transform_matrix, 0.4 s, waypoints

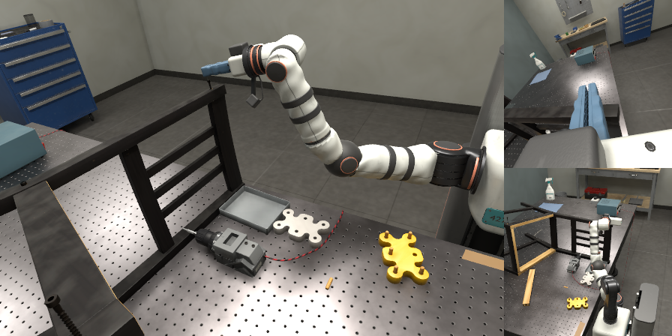R 256 -703 375, 15 -97 -20, -99 -14 -6, 3. Camera 876 -182 627, -68 -47 -56, -51 86 -10
matrix: -0.026 -0.989 0.146 0.256 -0.208 -0.138 -0.968 -0.703 0.978 -0.056 -0.203 0.375; gripper: 0.003

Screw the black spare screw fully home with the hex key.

matrix: -0.049 -0.956 -0.290 0.260 -0.211 0.294 -0.932 -0.704 0.976 0.016 -0.216 0.371; gripper: 0.000
